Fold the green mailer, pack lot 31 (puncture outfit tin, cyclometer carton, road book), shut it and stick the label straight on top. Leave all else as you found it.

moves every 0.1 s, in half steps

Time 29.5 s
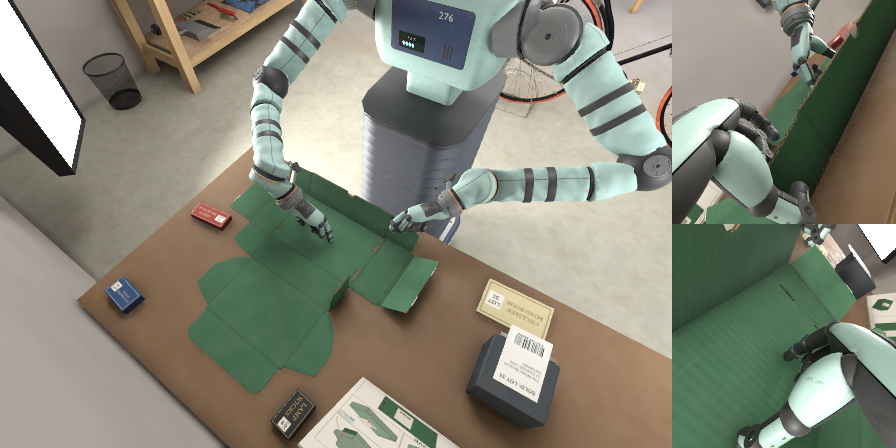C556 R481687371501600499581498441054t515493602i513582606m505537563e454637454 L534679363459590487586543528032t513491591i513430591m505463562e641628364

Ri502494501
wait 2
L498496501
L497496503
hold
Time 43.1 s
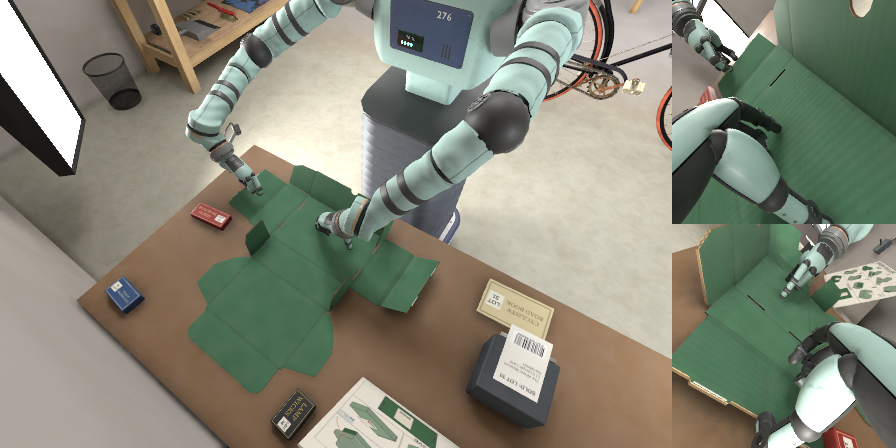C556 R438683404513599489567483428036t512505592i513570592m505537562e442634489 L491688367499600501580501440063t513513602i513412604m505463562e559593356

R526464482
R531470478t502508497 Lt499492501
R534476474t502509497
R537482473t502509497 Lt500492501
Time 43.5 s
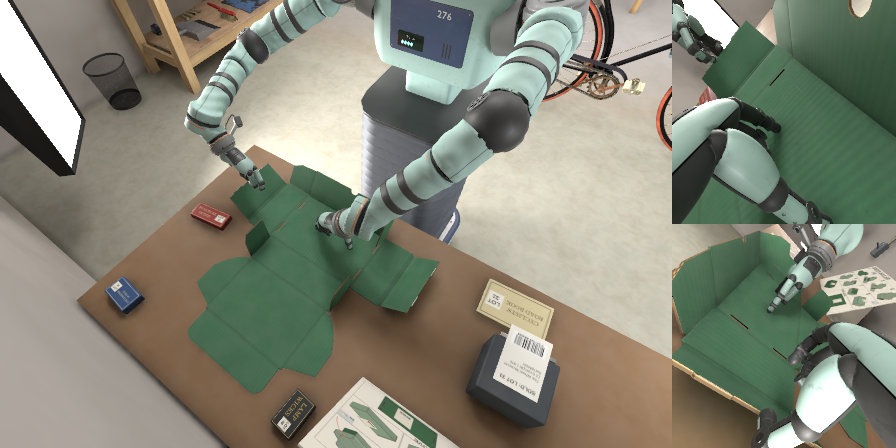C556 R442675401513599489567484428033t513508591i513570592m505537562e440630488 L491688367499600501580501440063t512513602i513412604m505463562e559593356

R539490471
R537498471
R534502474t501500500 L504524499500500500500
R521504483t500497501 Li502515504
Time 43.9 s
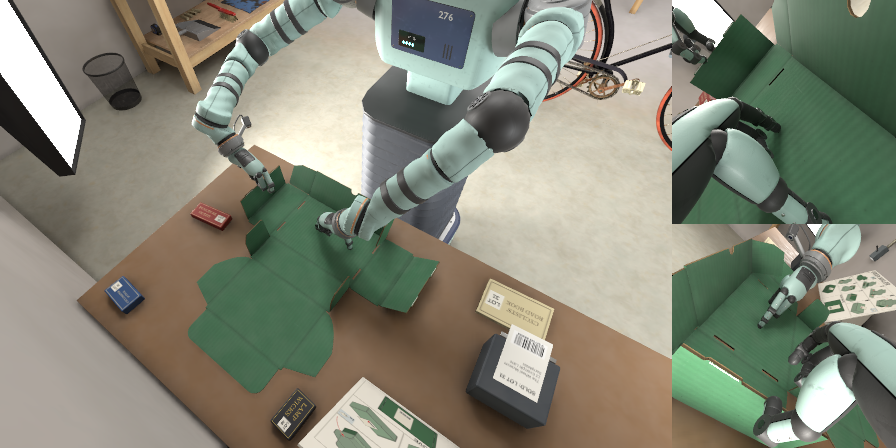C556 R449672395513599490567483428025t514516589i513570592m505537562e440631485 L492688367500600500580500440063t512512602i513411603m505463562e559593356

R505506495t500495501 L506524500
R482512512t500494501 L506524500
R466520526t500494501
R461532529t499494501
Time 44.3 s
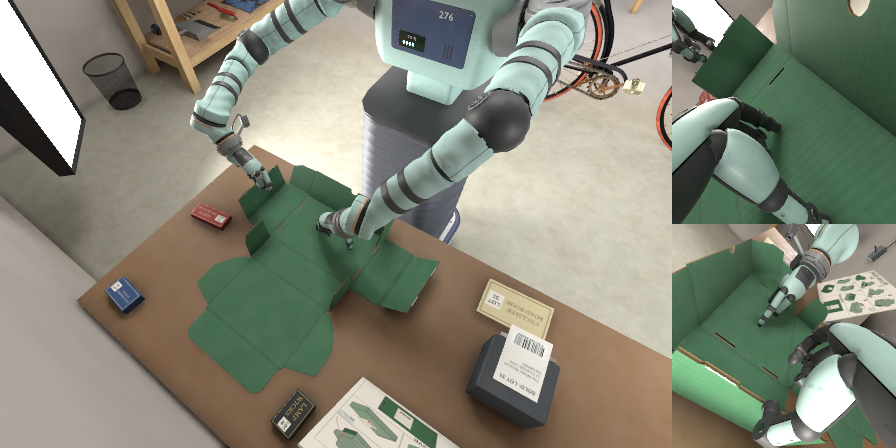C556 R446672398513598489567483428028t513513590i513570592m505537562e440630487 L492688367500600500580500440062t512512602i513411604m505463562e559593356

R463536527t500494501 Lt501493502
R474496520
R486446515499502498500t501498500 Lt501492502
R510434515496514499500t500501500 Li501514503
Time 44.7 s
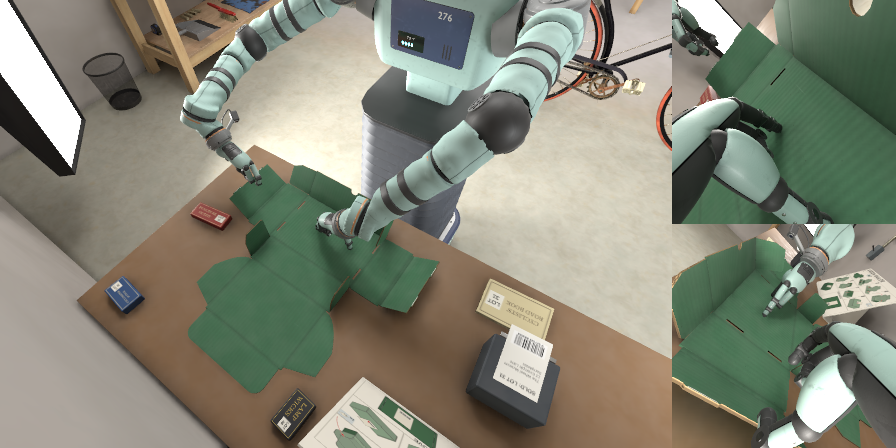C556 R440670403514598489567482428033t513507591i513570592m505537562e439628491 L491688367499600501580501440063t513513602i514412604m505463562e559593356

R540452520492526498500 Lt500491502
R562480524488536497500
R573502527485544496500t500501500 Lt500491502
R577510528485546496500
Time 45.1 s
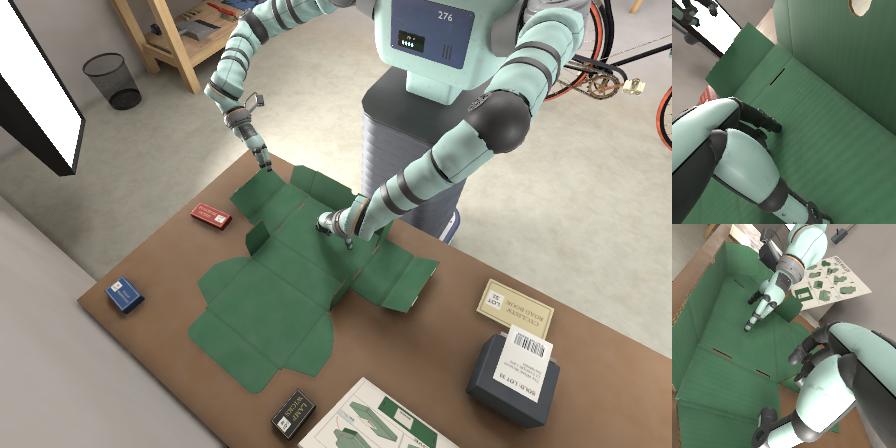C556 R452665408510597477545475414032t513508591i513570592m505537562e441627508 L491688367499600500580501440063t513513602i513412604m505463562e559593356

R579512528485546494500e544532574
R582510527483544493500e571568566
R578512524483542495500
R565526518484540498500 Li500514503
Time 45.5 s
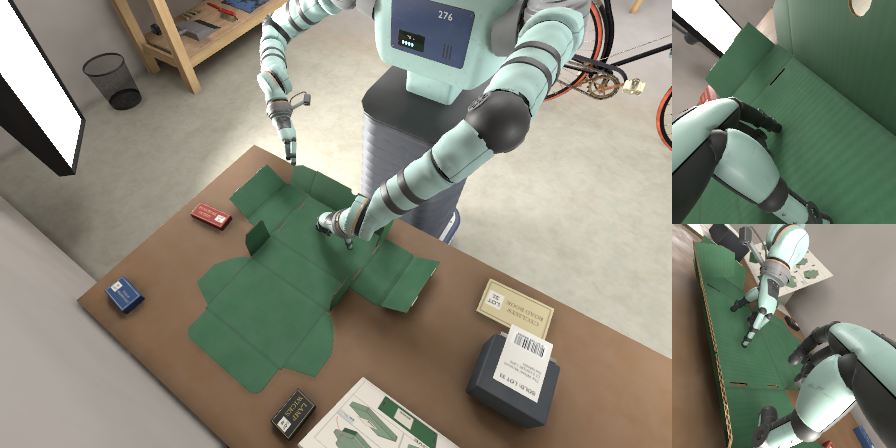C556 R467667413506593464517464408032t513509591i513570592m505537562e456640523 L491688367499600500580501440063t513513602i513412604m505463562e559593356

R547544509488536499500
R513562489494522498500
R487570471
R486548477
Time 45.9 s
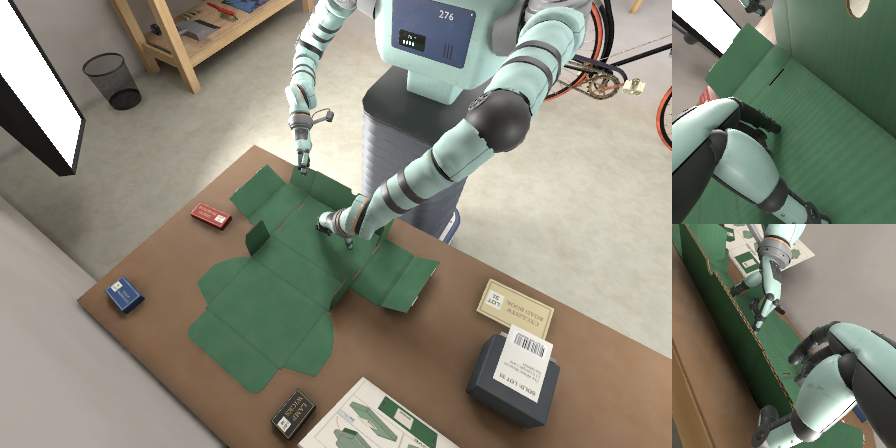C556 R474680412499590457496457410032t513509591i513570592m505537562e475655525 L492688367499600500580501440062t512512602i512412604m505463562e559593356

hold
R499500498 Lt501492502i501514503
R499498498
hold
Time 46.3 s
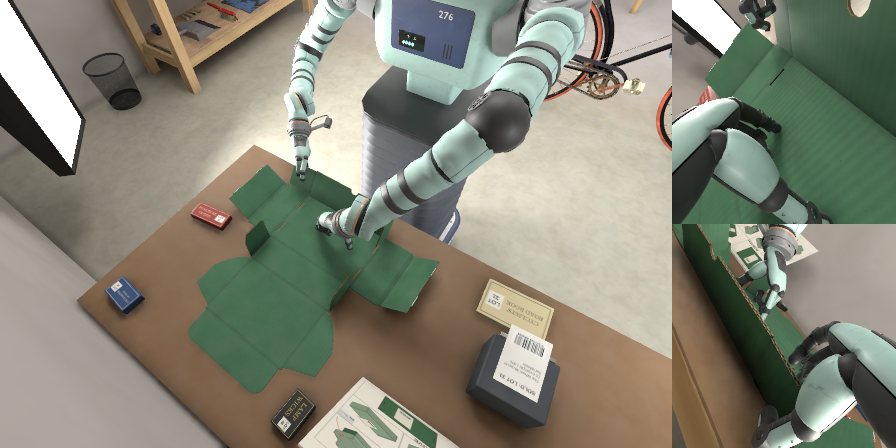C556 R473682412499590457497457410032t513509591i513570592m505537562e475655524 L491688367499600500580501440063t512513602i513412604m505463562e559593356

R497496495502498501500
R484482483500488500500
R471466469500476500500
R479460455500464500500
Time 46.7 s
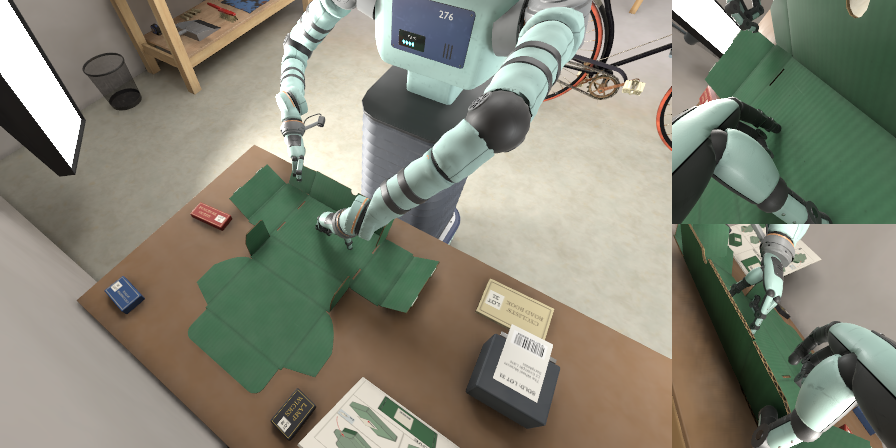C556 R470678408503590457506457410032t513509591i513570592m505537562e463649520 L491688367499600500580501440063t512513602i513412604m505463562e559593356

R496462447500454500500 Li502514503
R513468446502448501500e394402412
R526474445502448501500e428428407
R541480449501448498500e466470414
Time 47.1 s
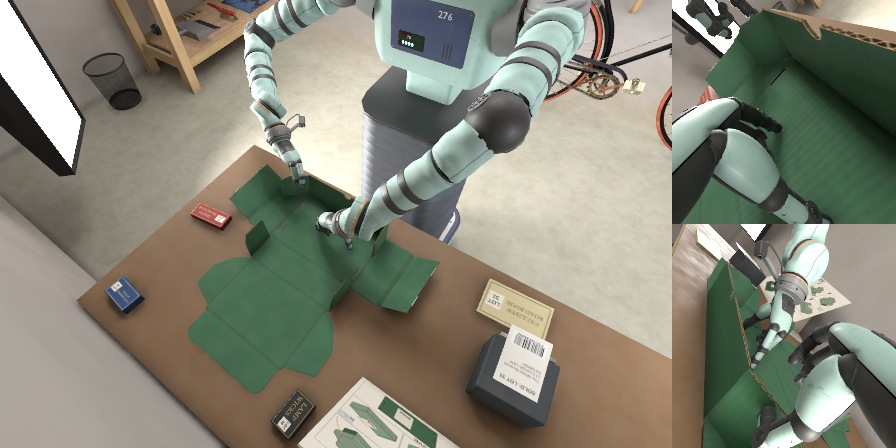C556 R472672397517591461538458418032t513508591i513570592m505537562e441631502 L491688367499600501580501440063t513513602i513412604m505463562e559593356

R556490457501448498500e493508421 Lt501492501i501514503
R568500473501448498500 Lt501493501
R574510488500448500500t500502499
R572522503500450500500
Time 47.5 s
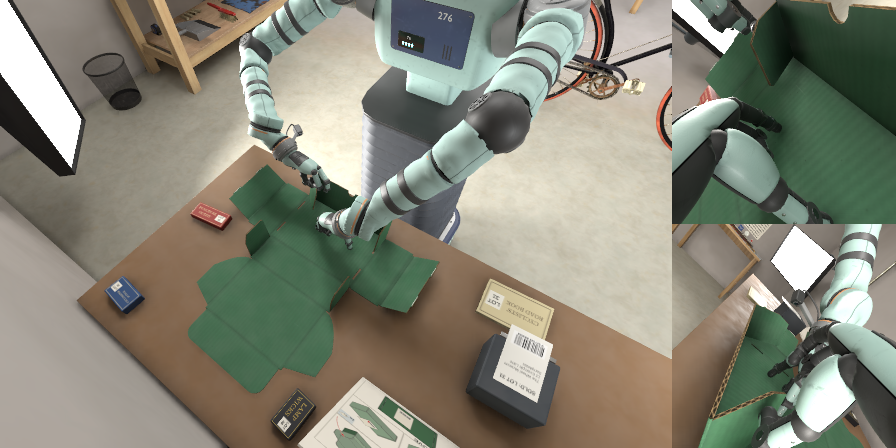C556 R486672392531591471567458439032t512509591i513570592m505537562e442634487 L491688367499600500580501440063t513513602i513412604m505463562e559593356

R566528516501456498500
R542518514501474498500
R512506503
R480488490500514500500 Li500514503
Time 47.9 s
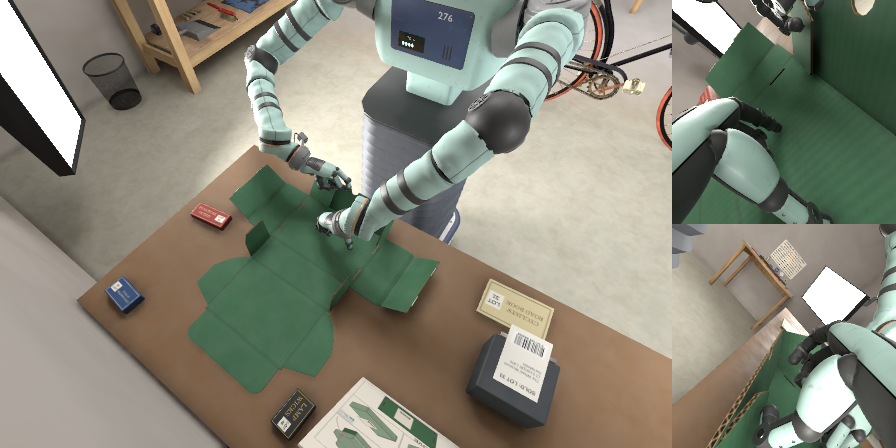C556 R496676394537590478578457455030t512510591i513570592m505537562e445638482 L491688367499600500580501440063t513513602i513412604m505463562e559593356

R453474481500532500500t500499500 Lt500493502
R440474485500540500500
R438474493500542500500
R456450494501530502500 Lt501492502
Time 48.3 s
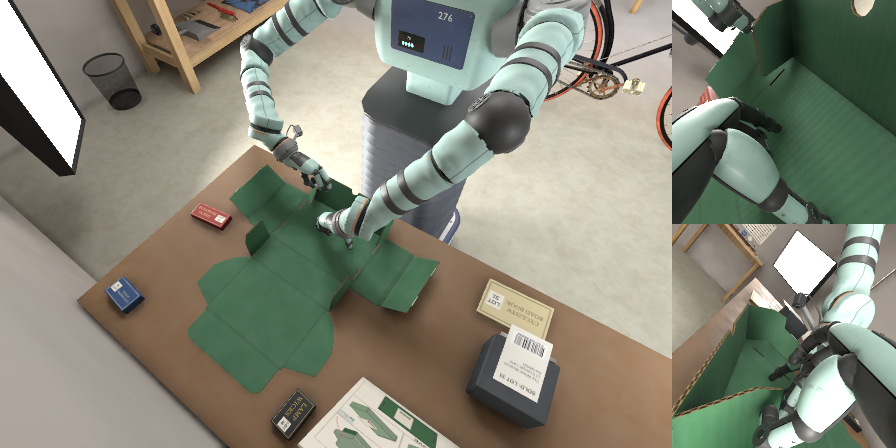C556 R483671391530590469563457435031t512509591i513570592m505537562e441633489 L491688367499600501580501440063t512513602i513412604m505463562e559593356

R474422489503512505500
R461442468506502510500 Li501514503
R436480447509502519500
R425500435512502524500
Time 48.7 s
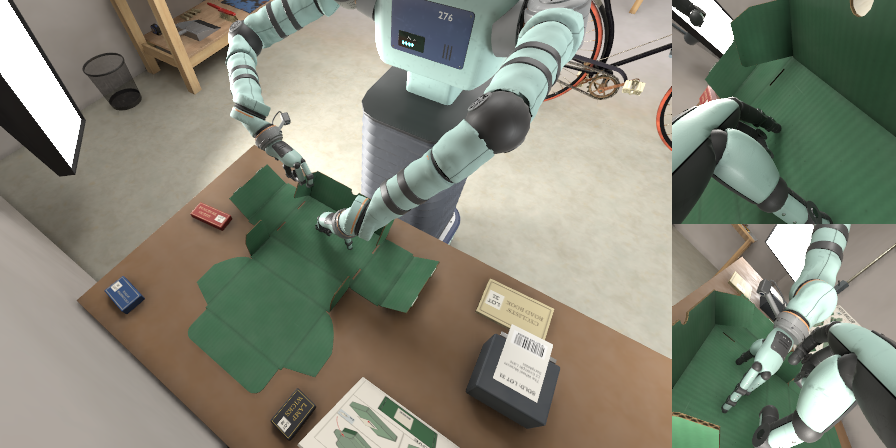C556 R473660385520594471562465430031t512509591i513570592m505537562e437623483 L491688367499600500580501440063t512513602i513412604m505463562e559593356

R421506434512502524500e497468431
R420506436512502524500e503470430
R420508436511504526500 Lt500493501
R422510437511504526500
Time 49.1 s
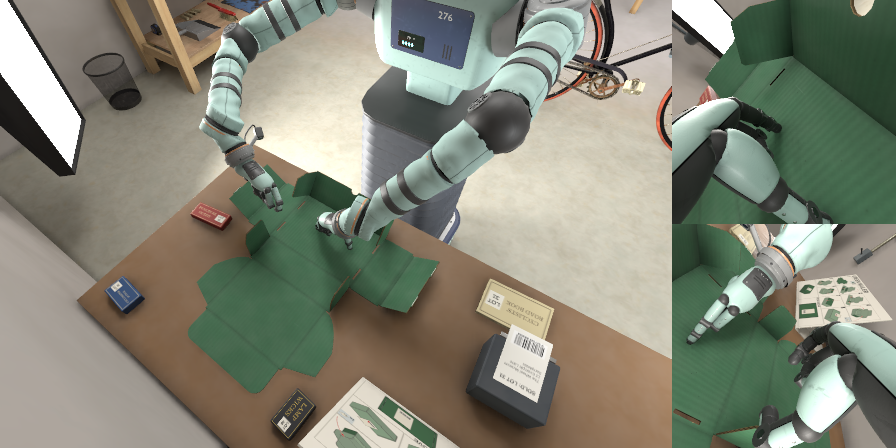C556 R455662371502598480566483426031t512509591i513570592m505537562e437618467 L491688367499600500580501440063t513513602i513412604m505463562e559593356

R425508440511504526500
R453504462508502517500
R483502485504500507500
hold
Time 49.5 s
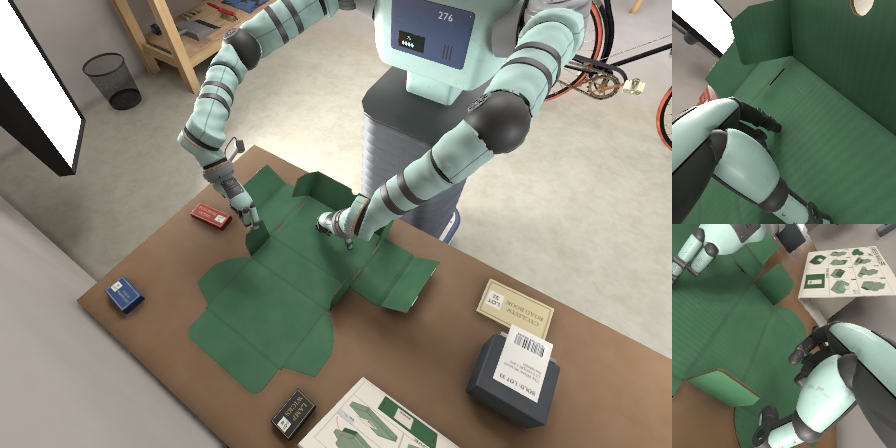C556 R444663363491599486566496425031t512509591i513570592m505537562e441615456 L491688367499600500580501440063t513512602i513412604m505463562e559592356

R500500500499500502500
hold
R501502498t500501500i500499500
R500524494t501507500i501494500
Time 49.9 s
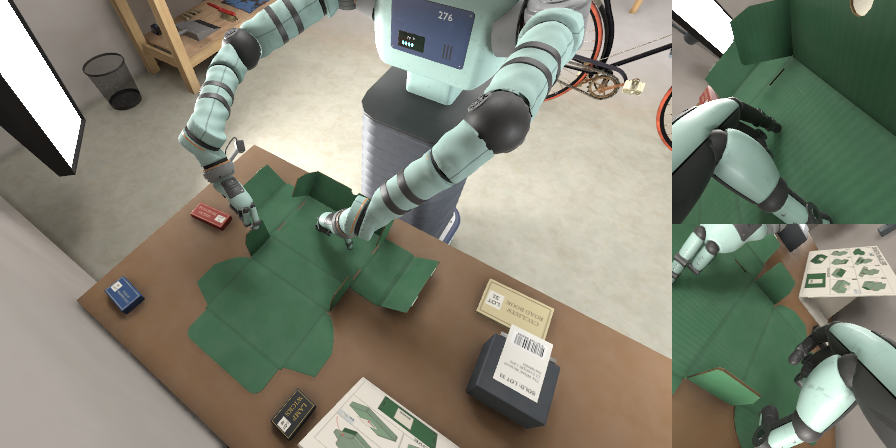C556 R444663363490598486566496425031t512509591i513570592m505537562e441615456 L491688367499600500580501440063t513512602i513412604m505463562e559592356

R501556490t501510500i501491500 Li500515503
R503564490500498500500t501506499i501494498m500500499
R502554494t501500500i500498500m500500501
R501532498t501500500i500496500
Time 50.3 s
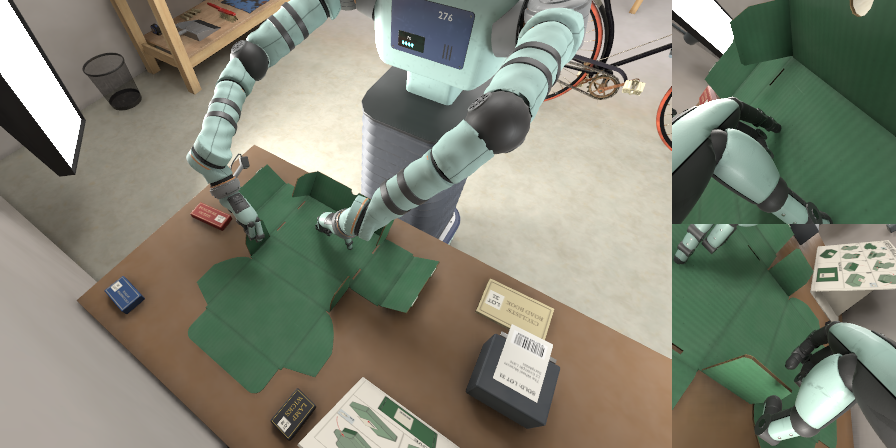C556 R444675362490598486567496425020t513517590i514562591m505537562e445621453 L491688367499600500580501440063t513512602i513412604m505463562e559592356

Rm500500501
Rt500502500 Lt500492502
hold
Rt500508498i501492497m500500498
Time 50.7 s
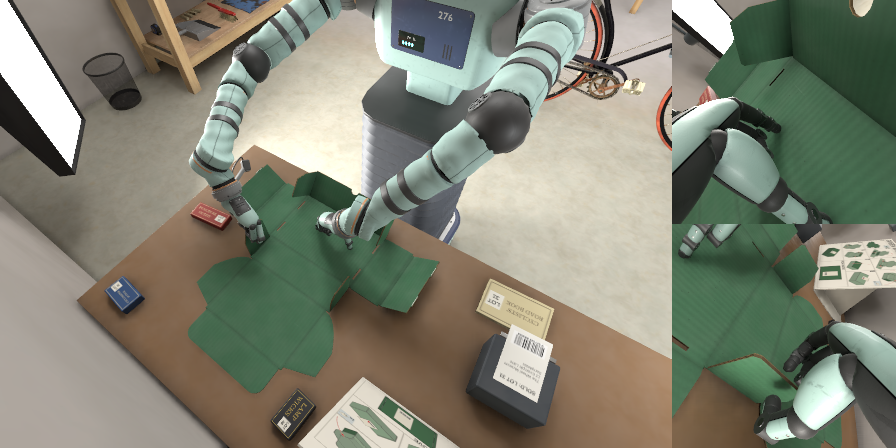C556 R444677362490598485567496425017t514518591i514558591m505537563e445622453 L491688367499600500580501440063t512513602i513412604m505463562e559593356

Rt500503500i500500501m500500499 Lt501492502
Rt500503499i500497499 Li501514503
R499500498t500498500i499504501m500500501
Rt500499500
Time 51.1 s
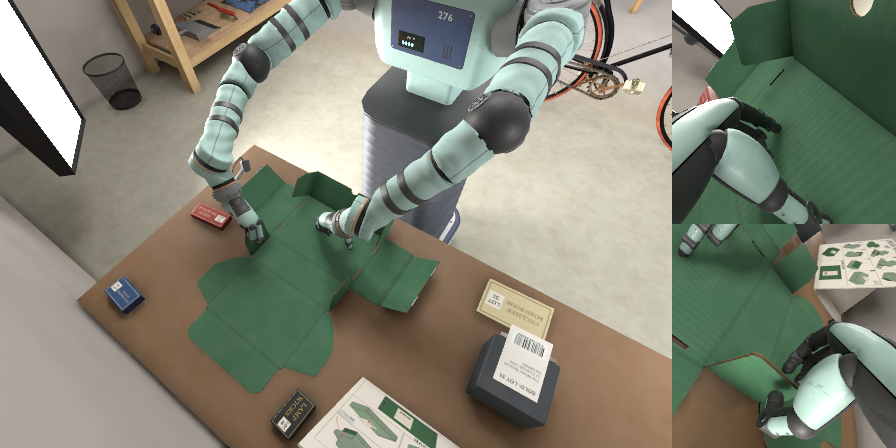C556 R444677362490598485567496425013t514521590i514557591m505537562e445622453 L491688367499600500580501440063t513513602i513412604m505463562e559593356

R501500498
hold
hold
Rt500503500i500496500
Rt501504500
